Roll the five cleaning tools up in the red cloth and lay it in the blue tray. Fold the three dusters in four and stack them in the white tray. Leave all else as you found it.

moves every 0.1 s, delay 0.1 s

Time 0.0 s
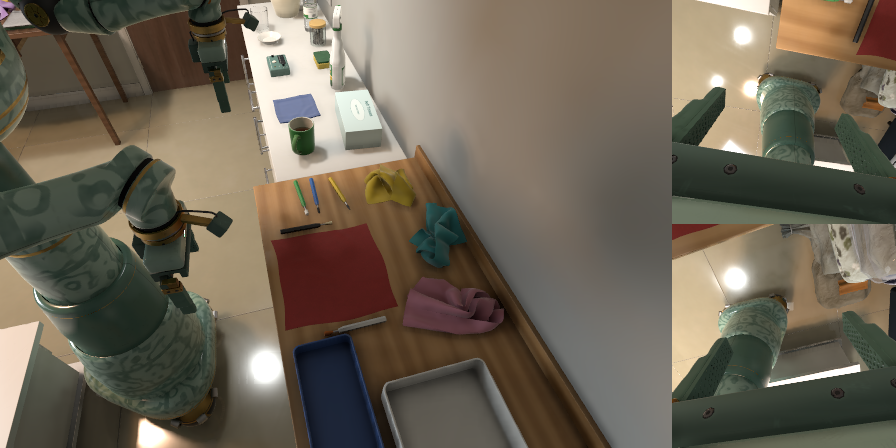C550 R436635338501600500519500402110e386556292 L436616445501600499520499402110e363570446

hold
R500499500 L500499500
Re501503498 Le501505497
Re501506496 Le501509496
R499500500 L499500500
Re500503498 Le501504497
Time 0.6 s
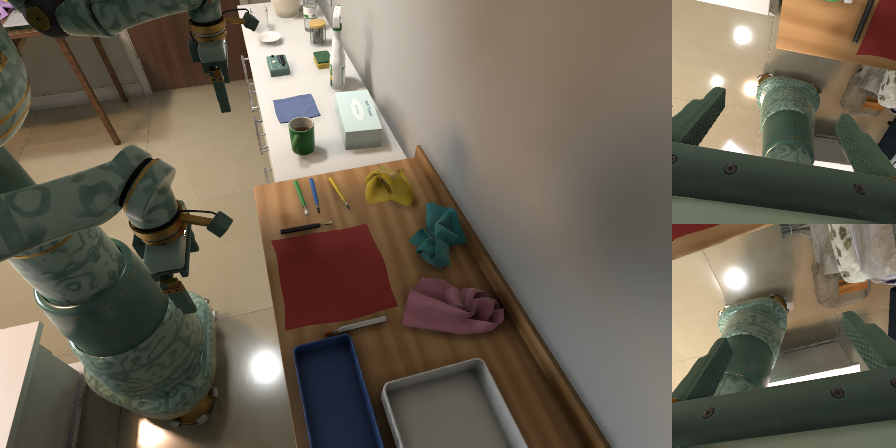C550 R436636338500600500519500402110e386558291 L436616445501600499520499402110e363572445

hold
hold
hold
hold
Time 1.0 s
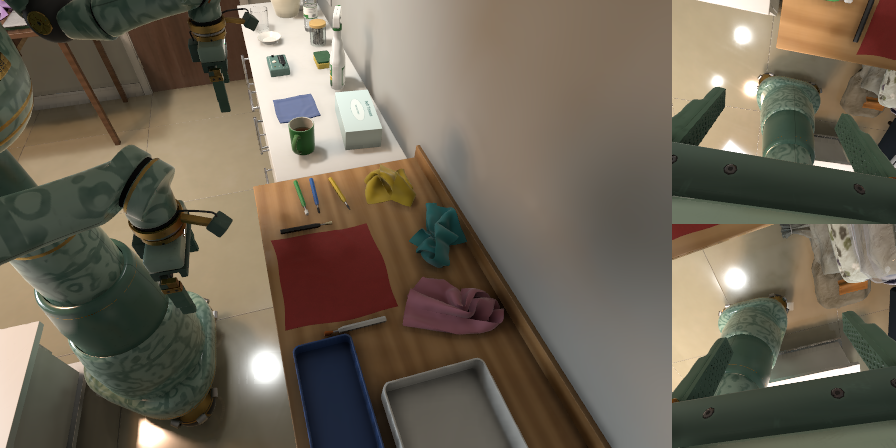C550 R436635338501600500519500402110e386559290 L435616445501600499520499402110e363573444

L500500500e500500505
Le501501518
Le501500530
Le503498536
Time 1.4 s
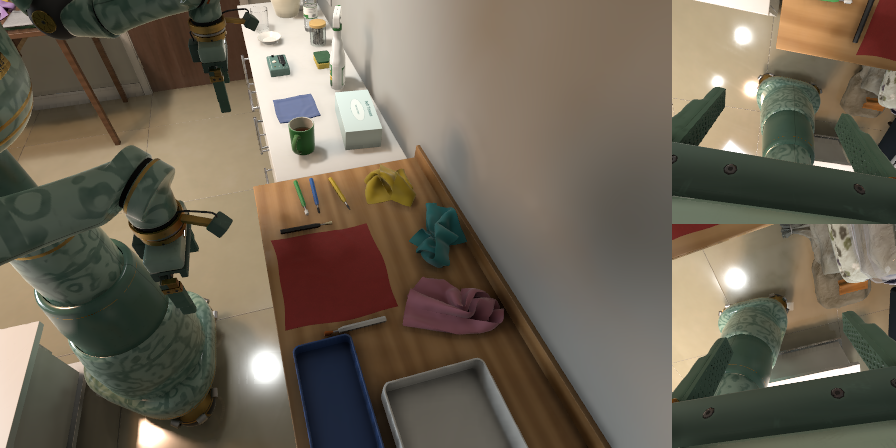C550 R436635338500600500519500402110e386559290 L436616445501600500520500402110e363573448

Le505494538
Le506491538
Le508487538
L499500500e510483537
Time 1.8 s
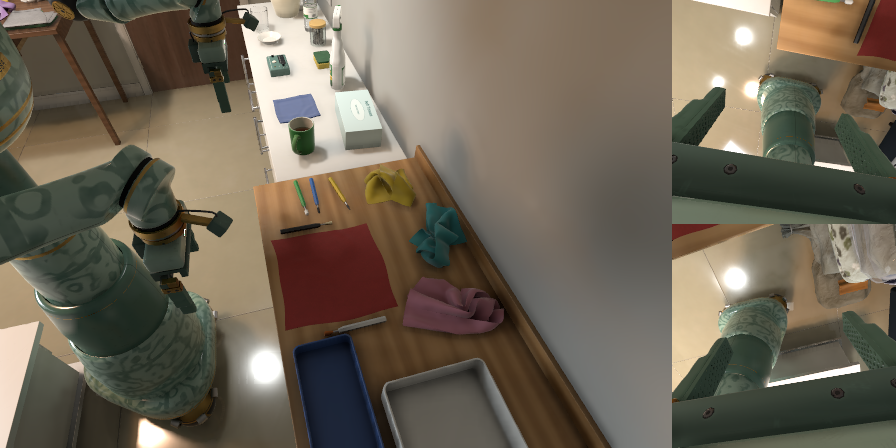C550 R436635338500600500519500402110e386559290 L436616445501600500520500402110e365571463

L499500500e511479534
L499500500e512477530
L499500500e513475527
L499500500e514473524
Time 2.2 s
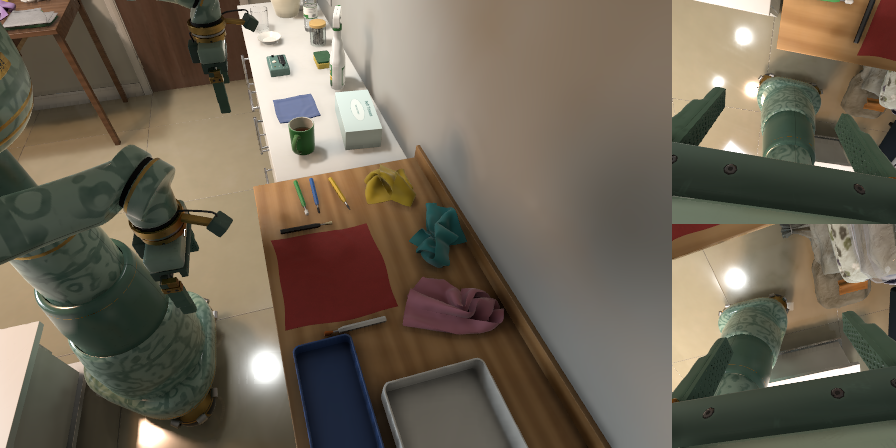C550 R436635338500600500519500402110e386559290 L436616445501600500520500402110e370562478

Le515471521
L499500501e515470517
Le515469514
Le516469510
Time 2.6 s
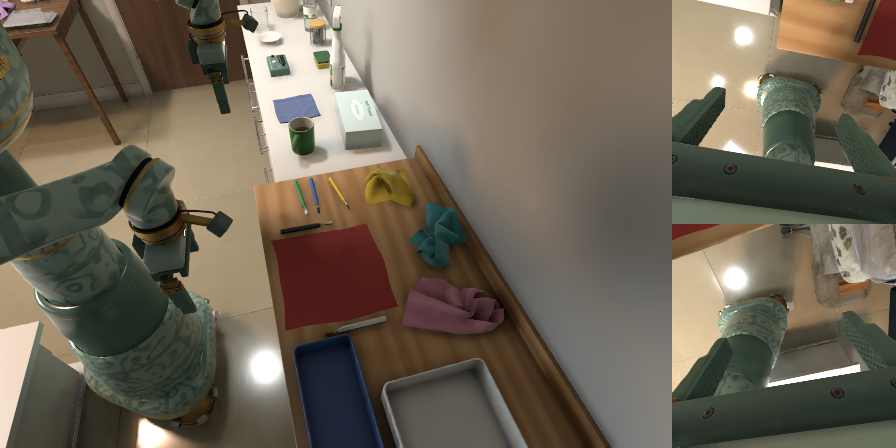C550 R436635338500600500519500402110e386559290 L436616445501600500520500402110e377550487

Le515469507
L499499501e511476504
hold
hold
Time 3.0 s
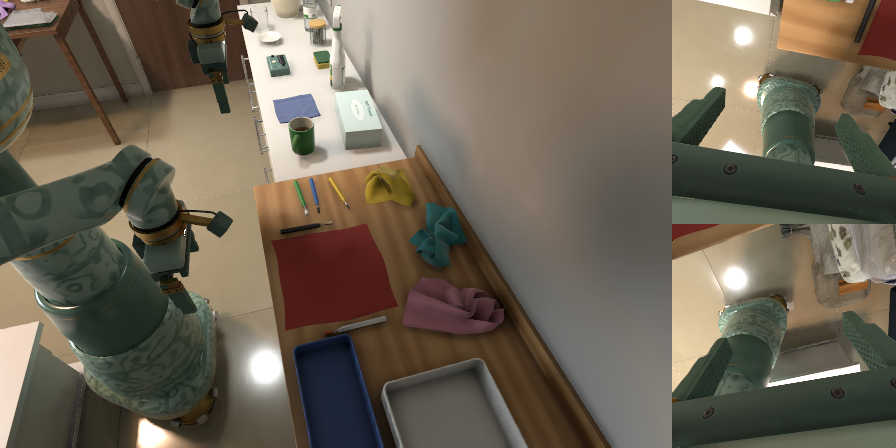C550 R436635338500600500519500402110e386559290 L436616445501600500520499402110e383538490

L500499500
hold
hold
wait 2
Re501502498 Le500502501
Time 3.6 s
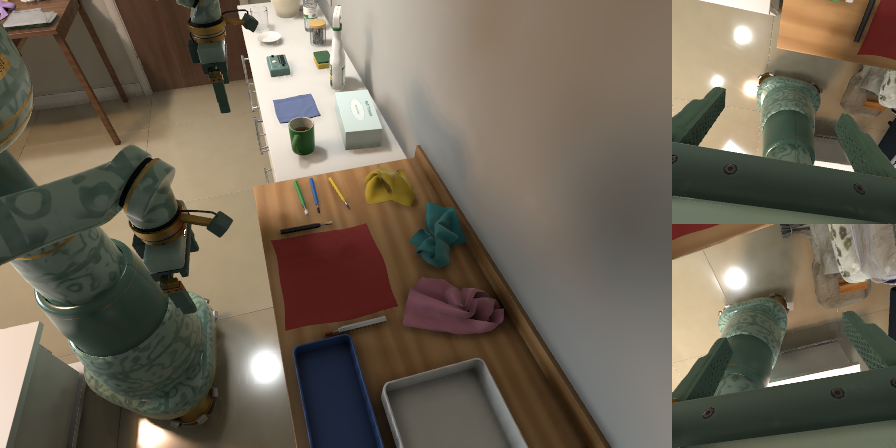C550 R436635338500600500519500402110e386559290 L436616445501600499520499402110e383537490

hold
Re501504497 Le501503502
Re501505497 Le501504503
R500499500e501506496 L499499500e501505503
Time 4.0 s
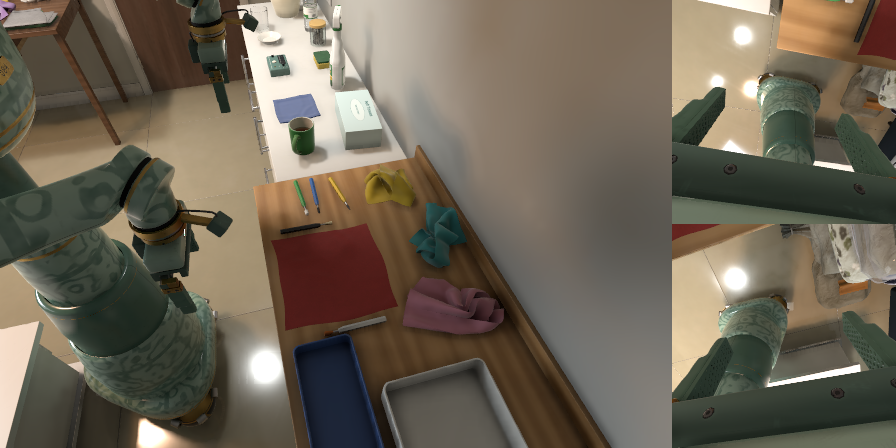C550 R436636338500600500519500402110e387560290 L436616445501600499520499402110e383538490

Re501506496 Le501504503
Re501507496 Le501505503
Re502507496 Le501506503
Re502508495 Le502506503
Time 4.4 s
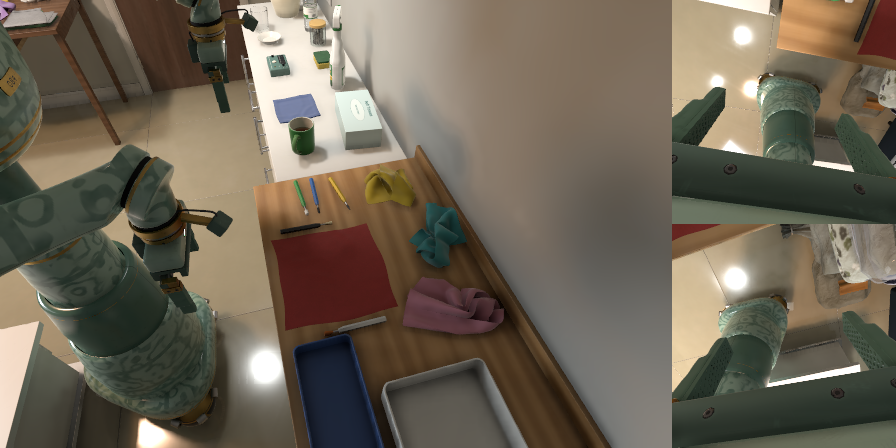C550 R436635338501600500519500402110e387563288 L436616445501600499520499402110e383540492

Re502509495 Le502507503
Re502510495 Le502507503
Re503510495 L500499500e502508503
R500499500e503510495 Le502508503
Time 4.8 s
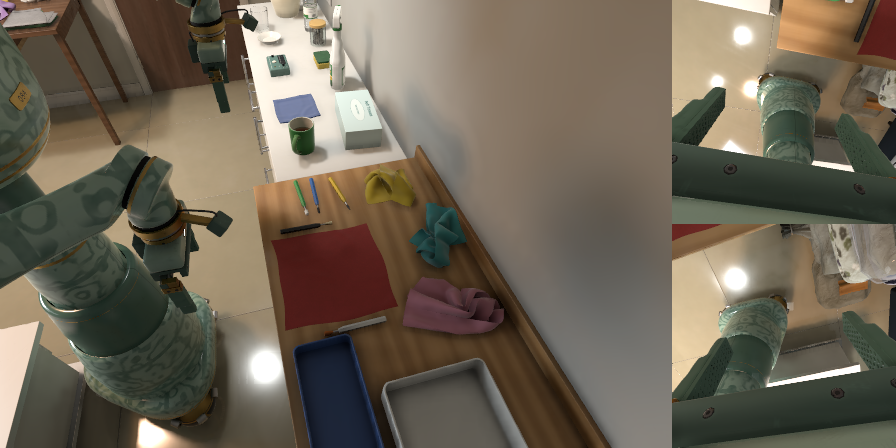C550 R436635338501600500519500402110e388566286 L435616445501600499520499402110e384543494

Re503510495 Le502508503
Re504510495 Le502508503
Re504511495 L500500500e502508503
R500500500e504512496 Le502508503
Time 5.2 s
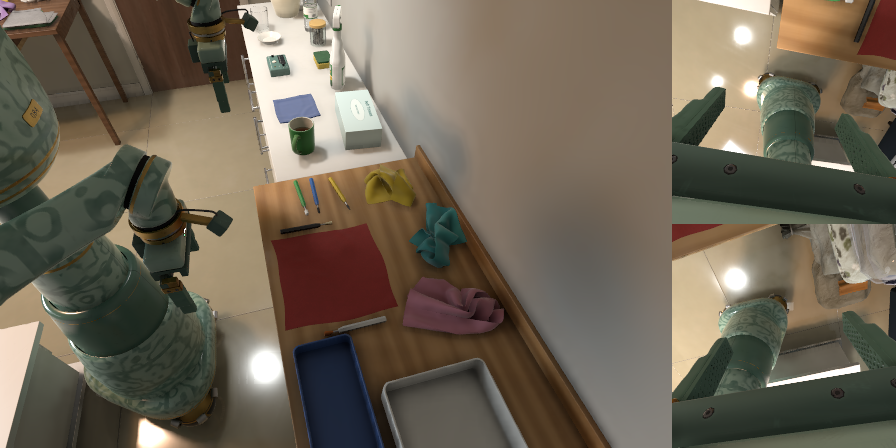C550 R436635338501600500519500402110e389571283 L435615445501600499520499402110e384547495

Re504511496 Le502508503
Re504510496 Le502508503
R500499500e504510496 Le502508502
Re504510496 Le502507502
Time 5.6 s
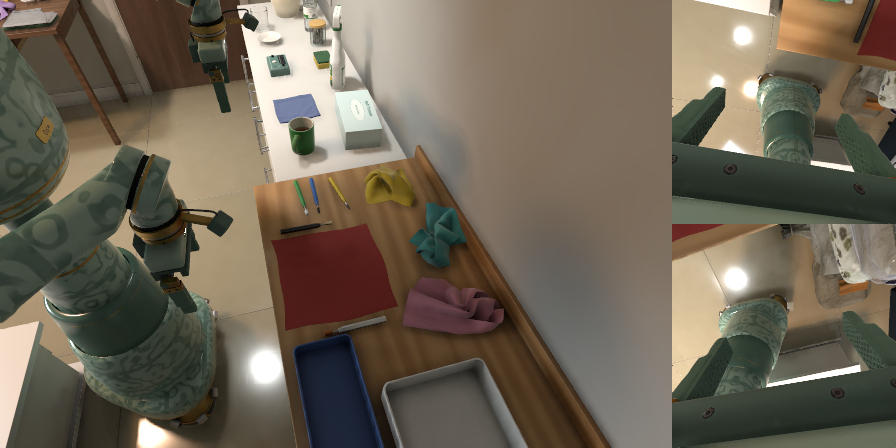C550 R436635338501600500519500402110e391576282 L436615445501600499520499402110e385550497

Re505510497 Le502507502
Re505510497 Le502508502
Re505510497 L500499500e502508502
R500500500e505510497 Le502508502
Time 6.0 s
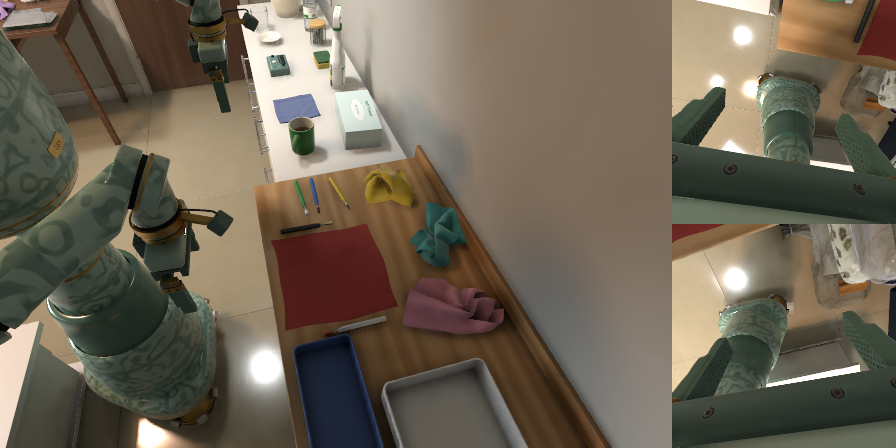C550 R436635338501600500519500402110e393580280 L435615445501600499520499402110e386554498

Re505510497 L500500500e502508501
Re505510497 Le502507501
Re505510497 Le502507501
Re505510498 Le502507501
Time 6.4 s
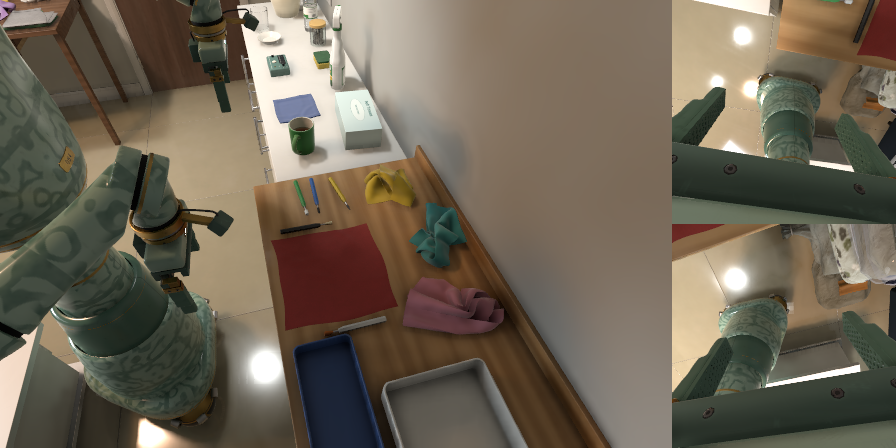C550 R436635338501600500519500402110e396586278 L435615445501600499520499402110e387558499

Re505509498 Le502507501
Re505509498 L500500500e502507501
Re506509498 Le502507501
Re506509498 Le502507501
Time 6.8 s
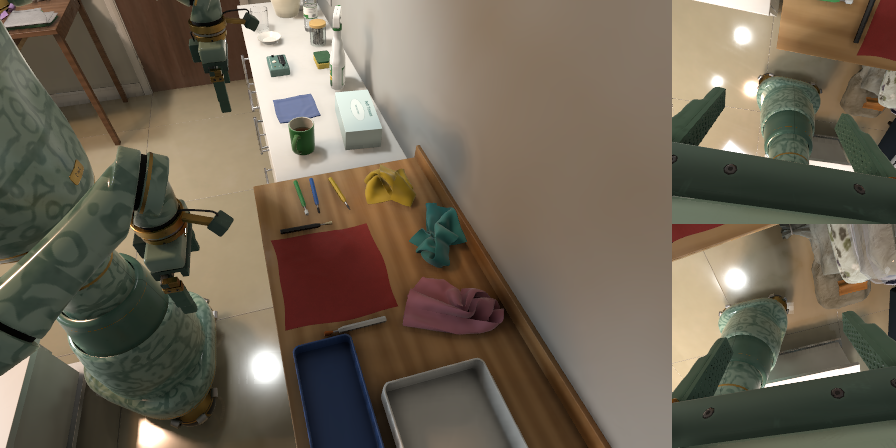C550 R436635338501600500519500402110e397589278 L436615445501600499520499402110e387560500

R500500500e506509498 Le502508501
Re506509498 Le502508501
Re506510499 L500500500e502508500
Re506509499 Le502507500
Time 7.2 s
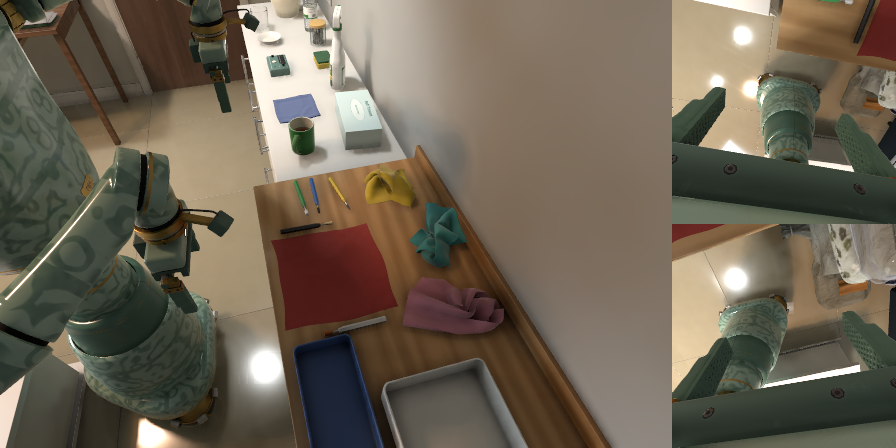C550 R436635338501600500519500402110e400593277 L436615445501600499520499402110e388564501

Re506508499 Le502507500
R500500500e506508499 Le502507500
Re506508499 Le502506500
Re505508499 Le502506500
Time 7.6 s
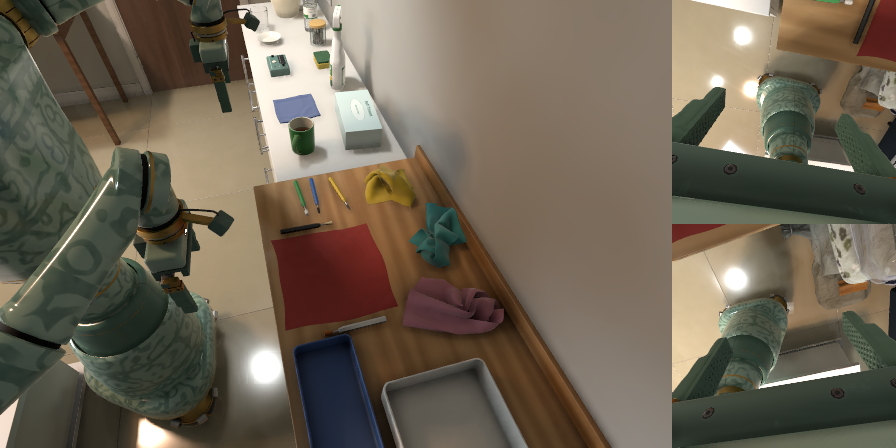C550 R436635338501600500519500402110e402596276 L436615445501600499520499402110e389567501

Re504507500 L500500500e502505500
Re504505500 Le502504499
Re504504500 Le502504499
Re503504500 Le501504500
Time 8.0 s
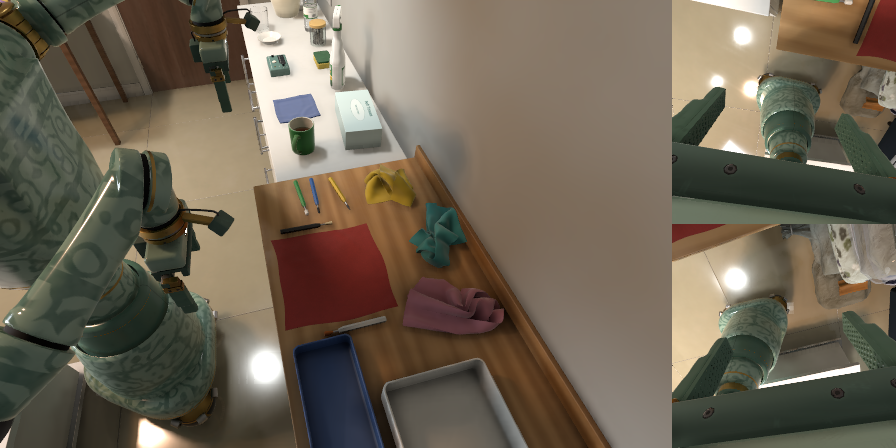C550 R436635338501600500519500402110e404599276 L435616445501600499520499402110e390569501

R500500500e502504500 L500501500e501503500
Re502503500 Le501503500
hold
Re501502500 Le501502500
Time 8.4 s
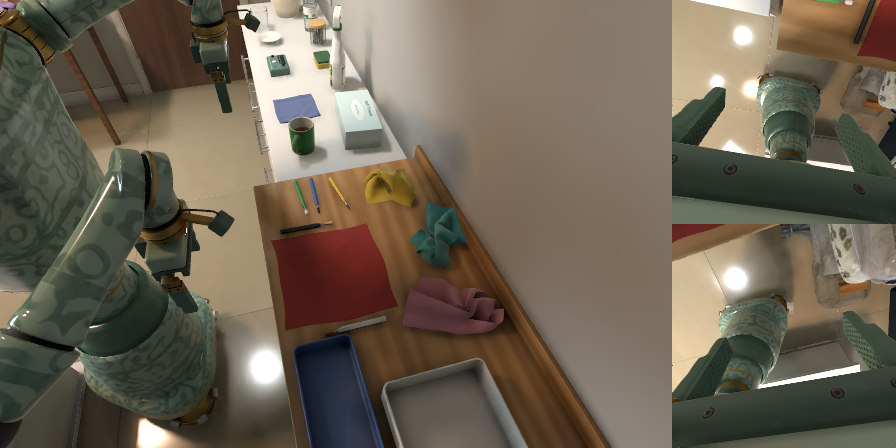C550 R436635338501600500520500402110e405601276 L436616445501600499520499402110e390571501

R500501500
hold
hold
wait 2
B503498500
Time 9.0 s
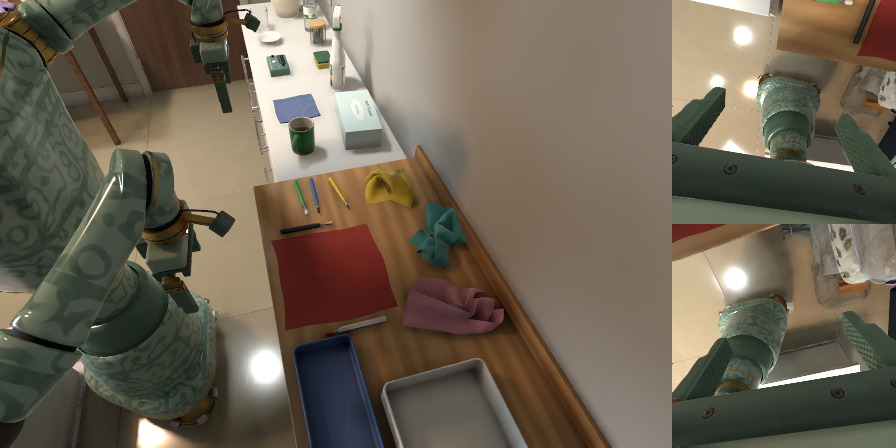C550 R436636338501600500519500402110e406601276 L436616445501600499520499402110e390571501

B506496500
B509494500
B513491500
B516489500
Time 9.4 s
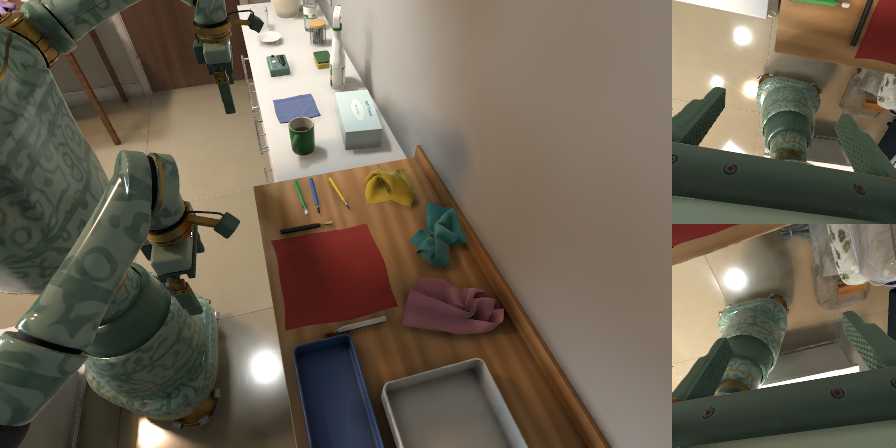C550 R439636337501600500519500402110e408601275 L438616444501600499520499402110e393571500

B518488500
B520487500
B523485500
B525484500
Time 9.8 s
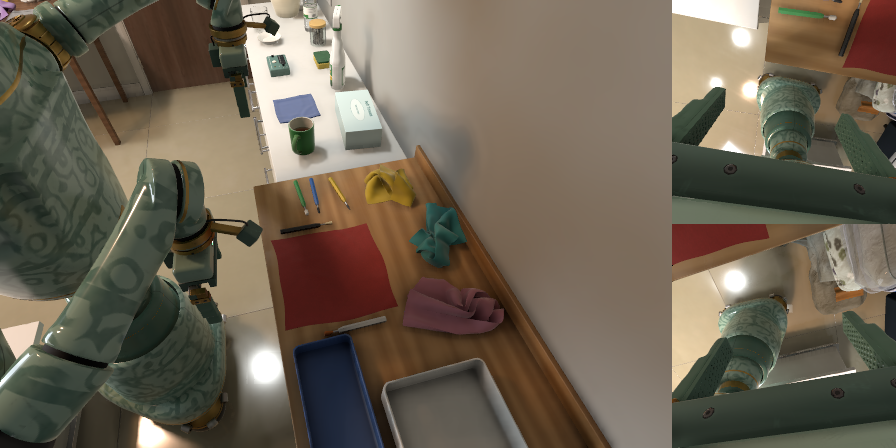C550 R449636333501600500519500402110e420601270 L448616440501600499520499402110e404571495

B525483500
B526483500
B527482500
B526482500
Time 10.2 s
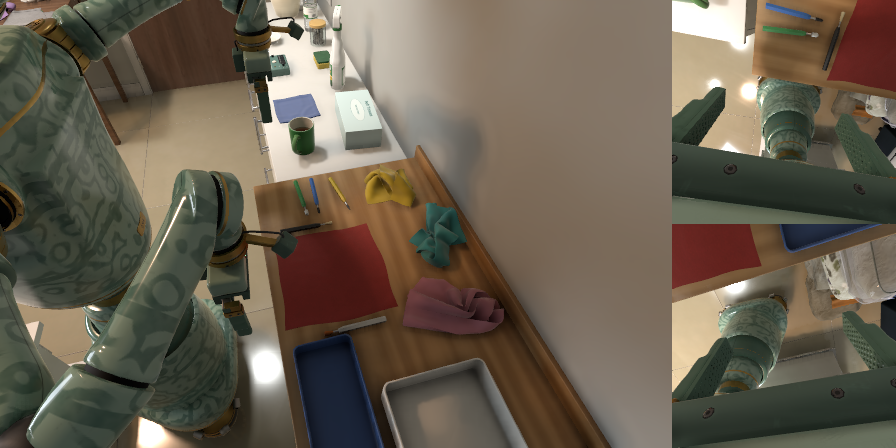C550 R460636328501600500519500402110e430601266 L459616435501600499520499402110e414571491

B526483500
R499499500 B525484500
B523484500
B522485500
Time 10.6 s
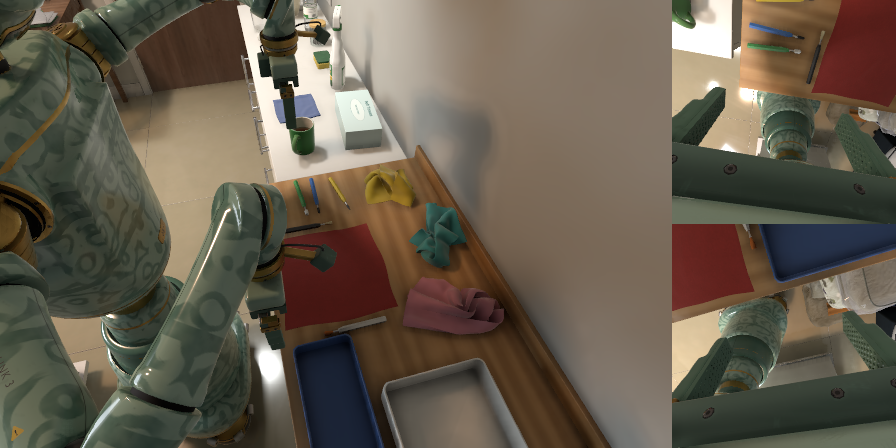C550 R473636323500600500519500402110e442601261 L472616430501600499520499402110e427571486

B520487500
B517489500
B514491500
B511493500
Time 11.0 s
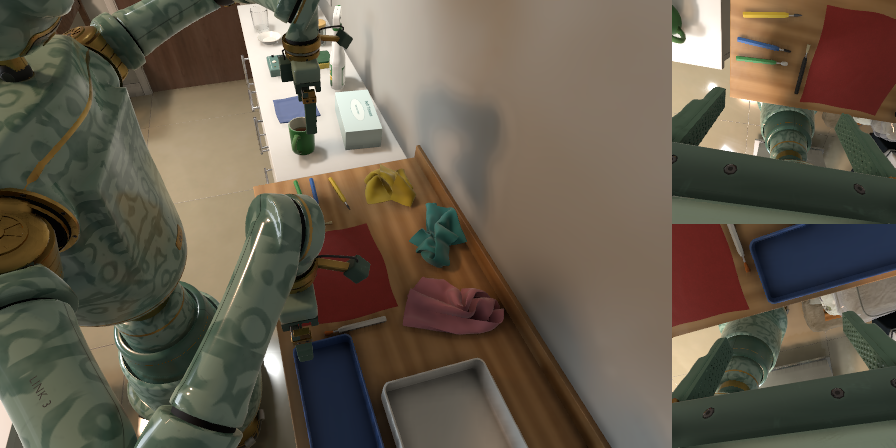C550 R483636319500600500519500402110e452601257 L482616426501600499520499402110e436571482

B508495500
B504497500
hold
hold
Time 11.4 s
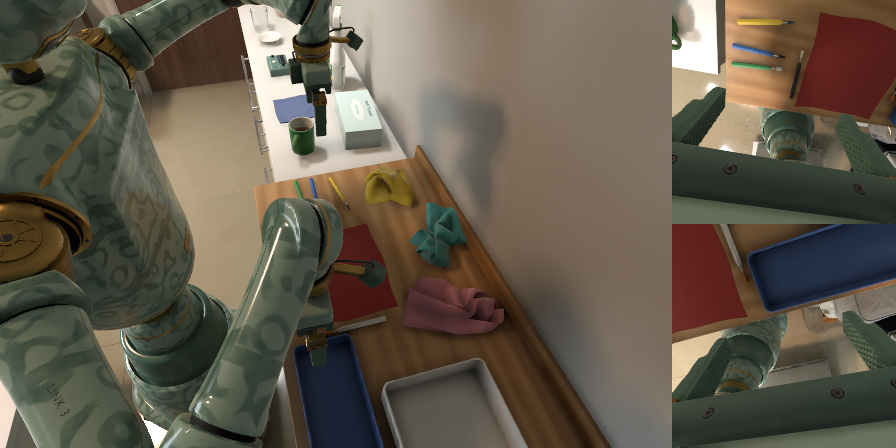C550 R487636317500600500519500402110e456601255 L486616424501600499520499402110e440571480

hold
hold
R505509505500500500491 L497513497500500500491
R510518511500499500483 L494526494500500500483
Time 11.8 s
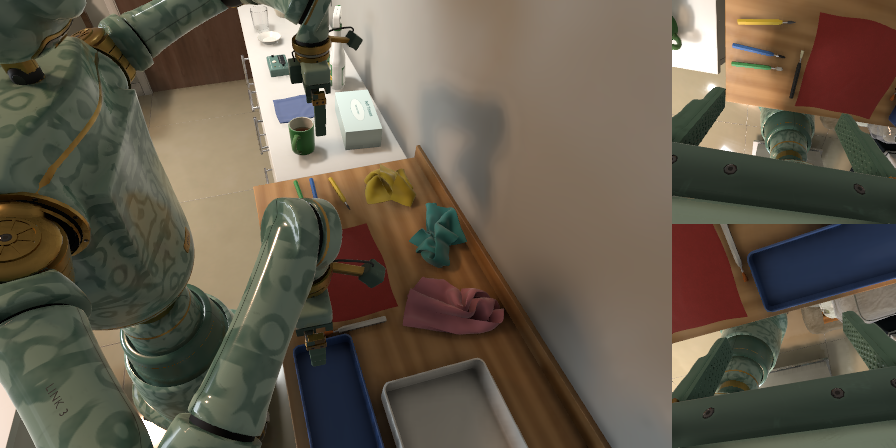C550 R487636318500600500519500402110e456601255 L486616424501600499520499402110e440571480

R512522514 L494531493
R512522513500499500491 L494531493500500500492
R511521513 L493531492
R511521513500499499491 L492531492500500500491
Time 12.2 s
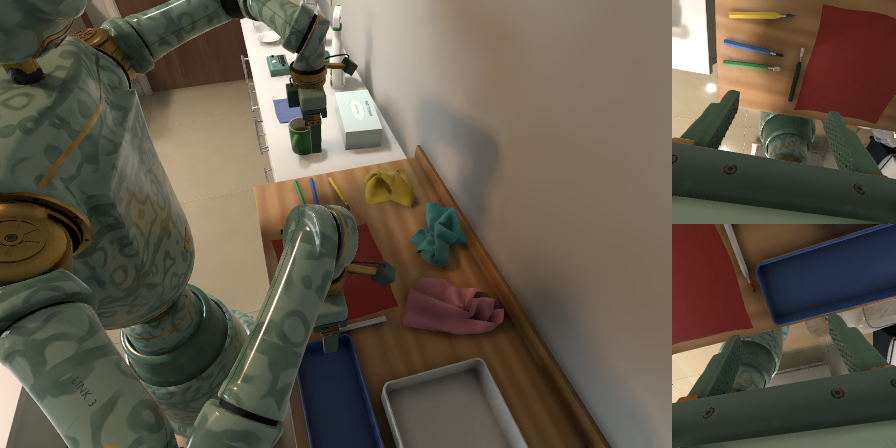C550 R492645323500600500521500402084e460608261 L484629421501600499520499402085e442578481

R511522513 L492531493
R512521513500499500492e504520515 L493531493500499500492
R512521513e504521516 L494531493e503523498
R512521512500500499491 L493530493500500500491
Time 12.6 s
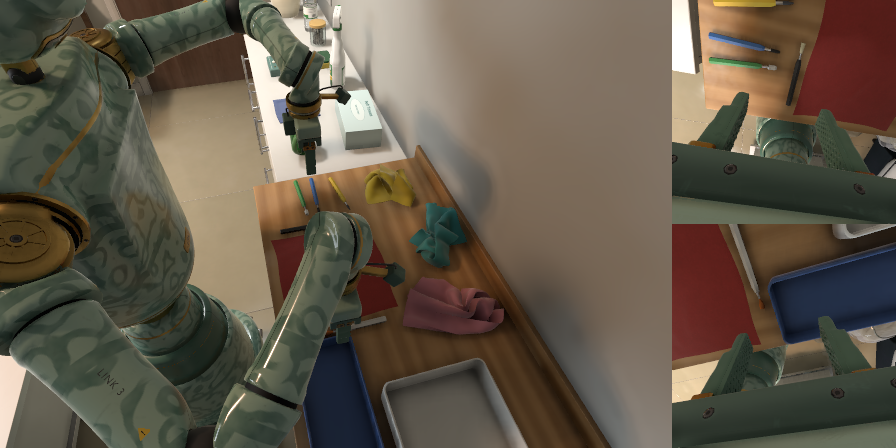C550 R497654329500600500522500402067e463615267 L481643418500600500521500402068e443586480

R512522513500499499500 L493530492
R511521513500499499491 L493530492500500500492
R511521513 L493531493
R512521513501499500492 L493531493500500500491
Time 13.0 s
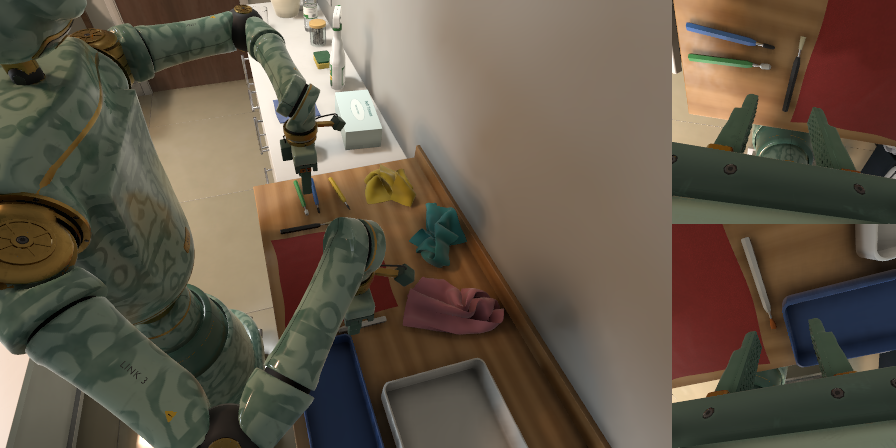C550 R503664334500600499523500403049e465623275 L478657415500600500521500402051e445596478

R512521513 L493531493
R512521513500499499491e499517519 L494530493500499499492
R512521513 L493530493
R510520512 L493528493
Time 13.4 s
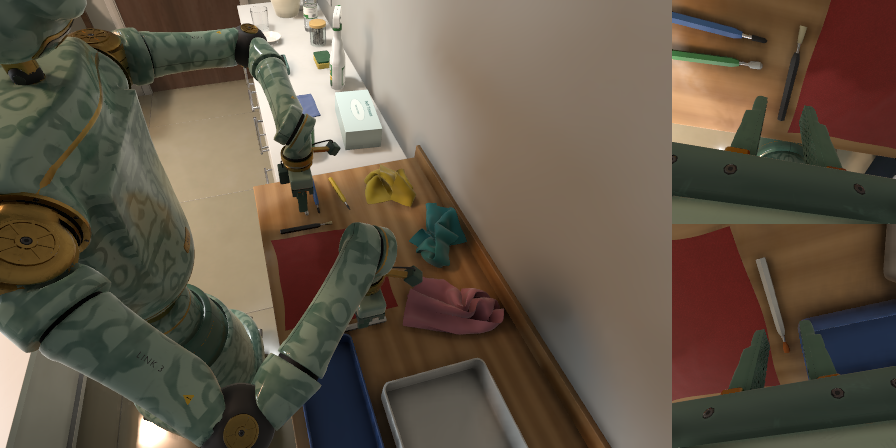C550 R508673340499600500524500403032e465630283 L475671412500600501521501402034e445605476

R506511507 L496517496
R502503502 L499505498
hold
hold
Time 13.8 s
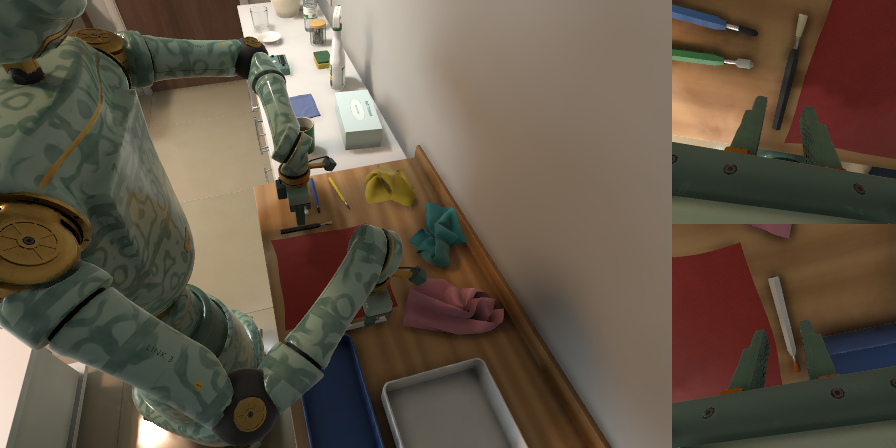C550 R511679343500600500524500403032e465633288 L474679410500600500522500402034e445610474

R500499500500499500500
hold
R500503500 L500503500500500500497
R500509500 L500509501
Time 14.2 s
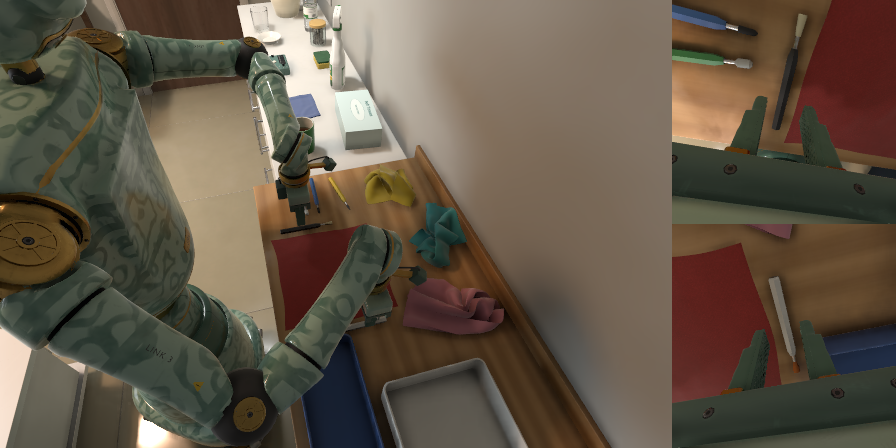C550 R511679343500600500525500403032e465633288 L474679410500600500522500402034e445610474

R500514501500501500497 L500514501
R500515501 L501514500
R500515500 L501514500500500500495e496513498
R500514499 L500514501e496513499
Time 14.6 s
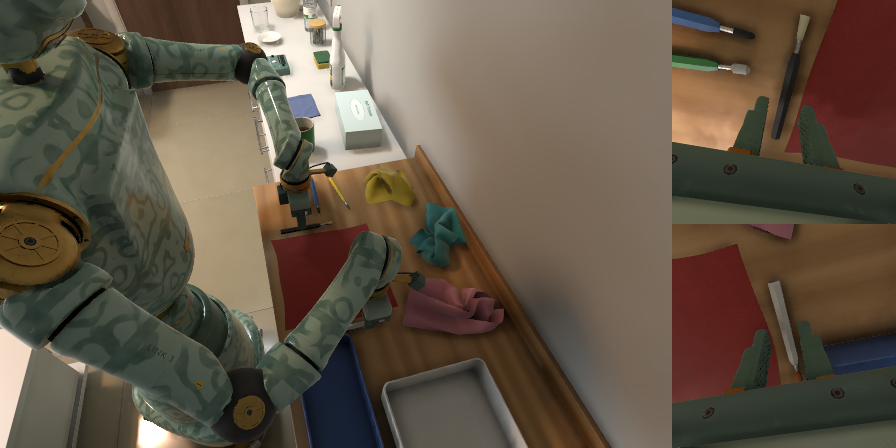C550 R512684343500600500524500403029e464635289 L474684410500600500522500402031e444613473

R500511500 L500511501
L500505500
hold
hold
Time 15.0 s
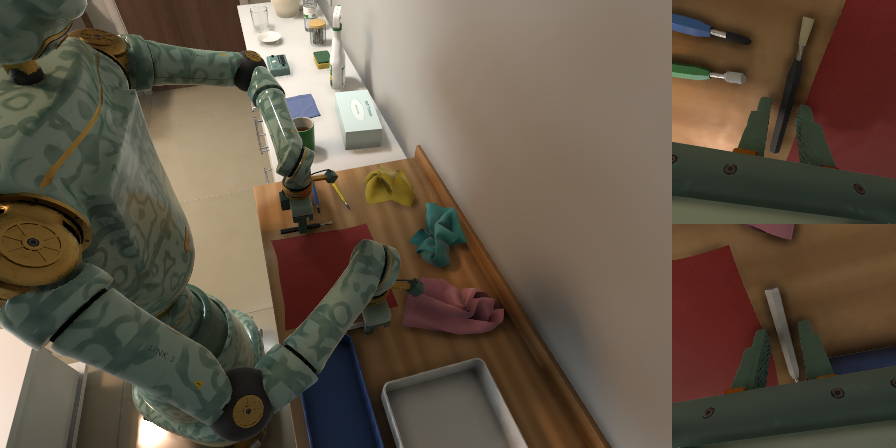C550 R512689343500600500524500403029e463638290 L475689410500600500522500402026e443617473

hold
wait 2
L500501500
L500503500
L499503500
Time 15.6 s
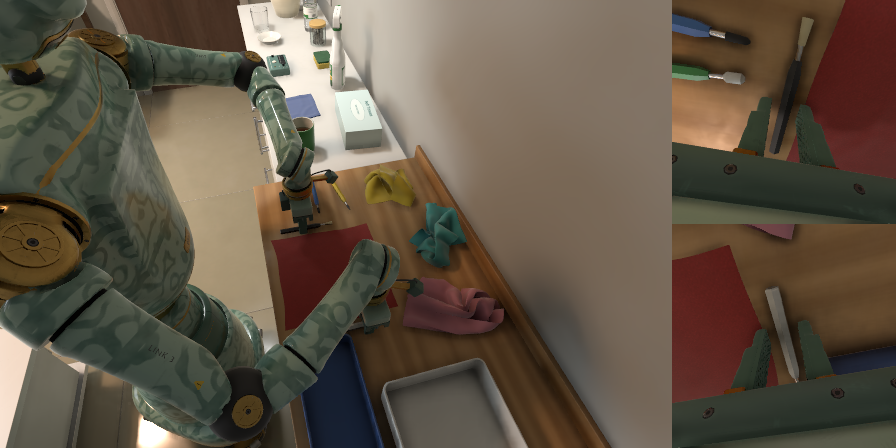C550 R512689343500600500524500403029e463638290 L475689410500600500522500402026e443617473

L499503500
L500503500
L500503500
L499503500
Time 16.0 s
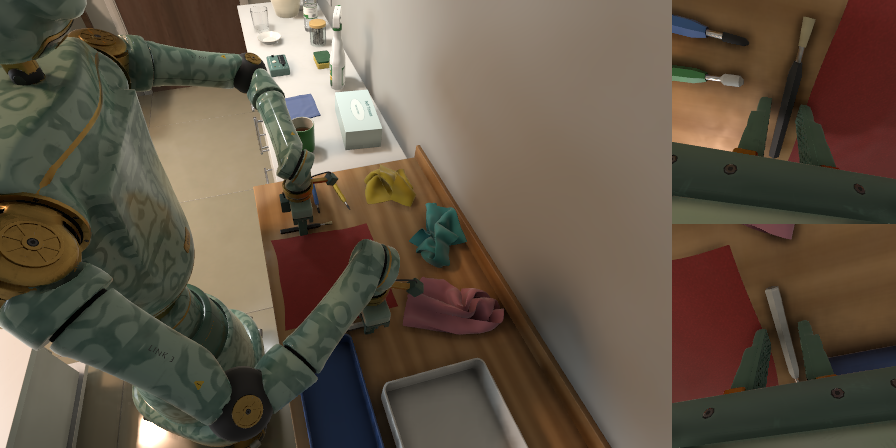C550 R512689343500600500524500403029e463638290 L475691410500600500522500402026e443618472

L500500500
hold
L500500500
hold
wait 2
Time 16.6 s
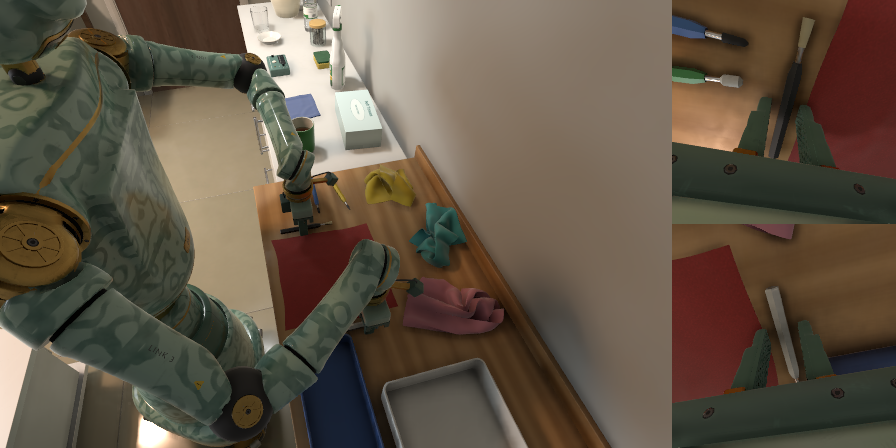C550 R512689343500600500524500403029e463638290 L475691410500600500522500402026e443618472

hold
R500501500
R500502500
R499503500 L499500500
R499503500
R500503500
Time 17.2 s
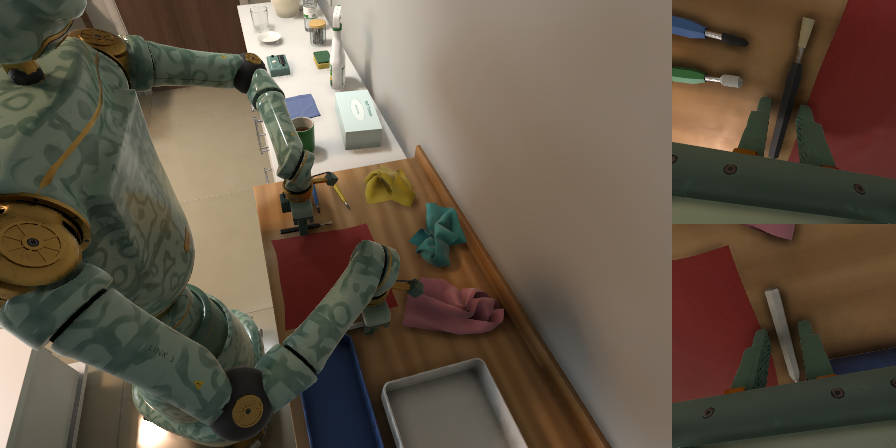C550 R512690343500600500524500403029e463638290 L475691410500600500522500402026e443618472

R500503500
R499503500
R499500500
hold
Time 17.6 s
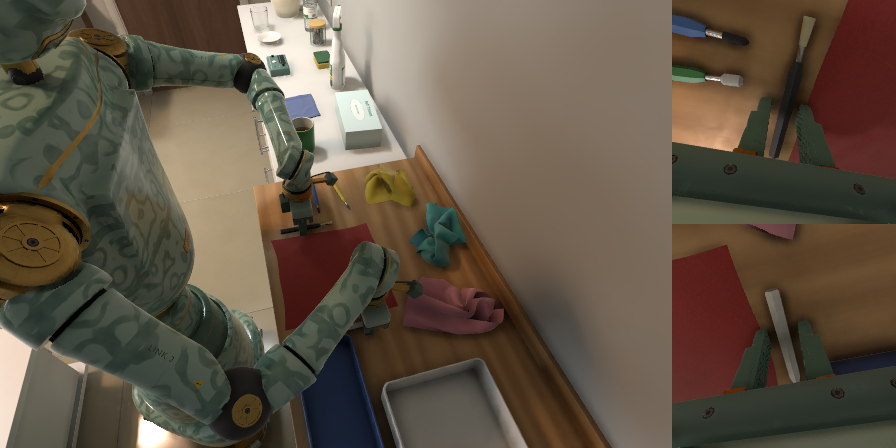C550 R512691343500600500524500403029e462638290 L475691410500600500522500402026e443618472

hold
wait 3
R500499499 L500499500
R500498499500500500471 L500498500500500500474
R500498500
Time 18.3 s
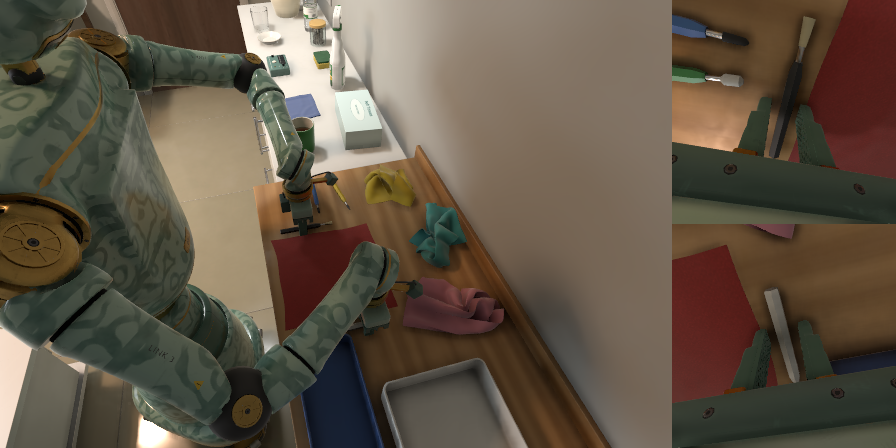C550 R512691343500600500524500403012e463638290 L475691410500600500522500402025e443618473

hold
hold
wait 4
R499488500500499500500 L500491498500506500500
R499476500500498500500 L501482497500512500500
